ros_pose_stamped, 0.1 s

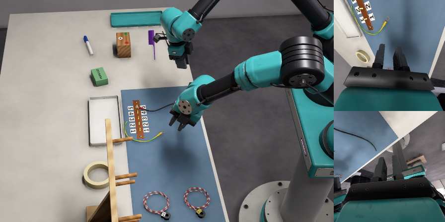R 597 -153 942, -23 5 -97, -39 -92 4, 17. L 625 131 912, 38 -11 -92, -87 30 -39, 24. Camera 724 1271 2131, -4 -70 -71, -100 1 4
right_pose: {position: {x: 0.5967, y: -0.1525, z: 0.9415}, orientation: {x: -0.972, y: 0.201, z: 0.118, w: 0.001}}
right_gripper: {position: 0.0170}
left_pose: {position: {x: 0.6254, y: 0.1313, z: 0.9118}, orientation: {x: -0.571, y: 0.796, z: -0.157, w: 0.124}}
left_gripper: {position: 0.0244}

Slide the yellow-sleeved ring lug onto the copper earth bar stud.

right_pose: {position: {x: 0.5966, y: -0.1524, z: 0.9415}, orientation: {x: -0.972, y: 0.201, z: 0.118, w: 0.002}}
left_pose: {position: {x: 0.6388, y: 0.1208, z: 0.8981}, orientation: {x: -0.525, y: 0.835, z: -0.108, w: 0.124}}
